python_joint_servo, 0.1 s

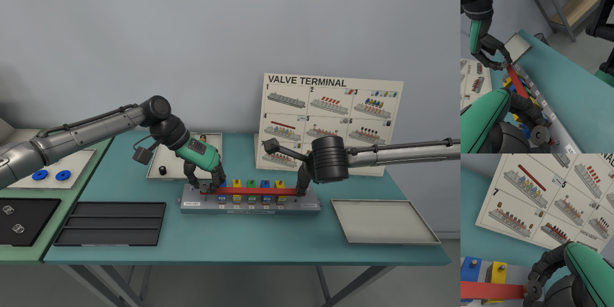R joints 111 27 -108 114 63 -89 114, 476 -47 93, -1 0 -100, 90 -44 -1, 21, tips 16 28 124, 24 64 125, 7 63 125, -10 43 56, -22 42 51. L joints 109 59 -110 93 132 -68 -75, 474 205 91, -1 0 -100, 14 99 0, 20, tips 14 -29 124, 24 -64 125, 6 -65 125, -10 -43 56, -22 -42 51. Torso joints 244. Base. Camera 121 160 535, 73 -3 -68, -1 -100 4
right.servo_j([1.943, 0.473, -1.879, 1.983, 1.103, -1.552, 1.996])
right.gripper.move(0.021)
right.move_thumb(0.016, 0.028, 0.124)
right.move_index(0.024, 0.064, 0.125)
right.move_middle(0.007, 0.063, 0.125)
right.move_ring(-0.010, 0.043, 0.056)
right.move_little(-0.022, 0.042, 0.051)
left.servo_j([1.907, 1.026, -1.918, 1.632, 2.304, -1.183, -1.314])
left.gripper.move(0.020)
left.move_thumb(0.014, -0.029, 0.124)
left.move_index(0.024, -0.064, 0.125)
left.move_middle(0.006, -0.065, 0.125)
left.move_ring(-0.010, -0.043, 0.056)
left.move_little(-0.022, -0.042, 0.051)
torso.move(0.244)
base.move(0.000, 0.000, 0.000)

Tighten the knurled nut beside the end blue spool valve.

right.servo_j([1.911, 0.299, -1.851, 1.758, 1.318, -1.809, 2.399])
right.gripper.move(0.005)
right.move_thumb(0.017, 0.046, 0.119)
right.move_index(0.022, 0.056, 0.123)
right.move_middle(0.006, 0.056, 0.122)
right.move_ring(-0.011, 0.042, 0.056)
right.move_little(-0.021, 0.041, 0.051)
left.servo_j([1.841, 0.832, -1.855, 1.405, 2.341, -1.531, -1.770])
left.gripper.move(0.005)
left.move_thumb(0.016, -0.050, 0.117)
left.move_index(0.022, -0.054, 0.121)
left.move_middle(0.006, -0.056, 0.121)
left.move_little(-0.021, -0.041, 0.051)
torso.move(0.243)
